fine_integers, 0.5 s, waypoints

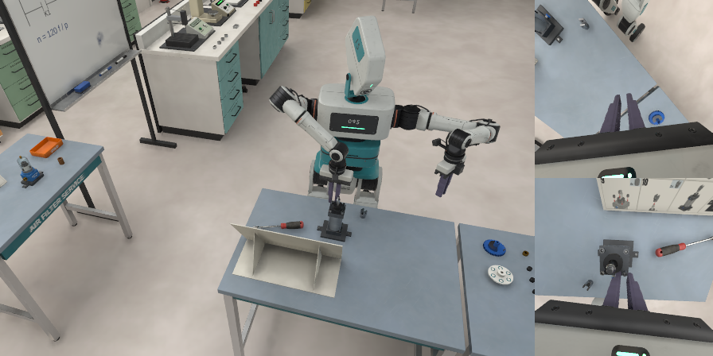R 394 -50 163, 0 0 -100, -18 -98 0, 14. L 374 370 257, 1 0 -100, -78 63 -1, 14. Base. Camera 1636 -54 1348, -74 -17 -65, -20 98 -3
39372,-4950,16282,31267,-2877,-39,1407,37405,37024,25735,-13561,28250,-33,1416,0,0,0

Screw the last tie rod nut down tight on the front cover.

39605,-5736,16310,29482,10776,-21,1407,37394,37027,25706,-13561,28250,-34,1416,0,-2,1
